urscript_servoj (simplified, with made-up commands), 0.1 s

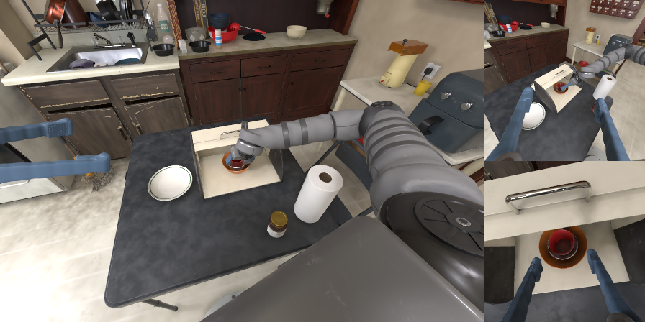R joints 74 57 -97 115 -164 82 61, 567 -297 844, 51 -13 -85, -24 -97 0, 93. L joints 62 61 -35 136 -103 68 -15, 432 89 1210, 37 -81 -45, -92 -39 -5, 124. Camera 89 -38 1426, 59 -33 -74, -49 -87 0
right: servoj([1.2881, 0.9875, -1.6928, 2.0000, -2.8560, 1.4372, 1.0670])
right: rq_move(65)
left: servoj([1.0848, 1.0574, -0.6066, 2.3712, -1.7929, 1.1870, -0.2556])
left: rq_move(0)

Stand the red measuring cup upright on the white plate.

right: servoj([1.2680, 0.9540, -1.6809, 1.9136, -2.8326, 1.3864, 1.0500])
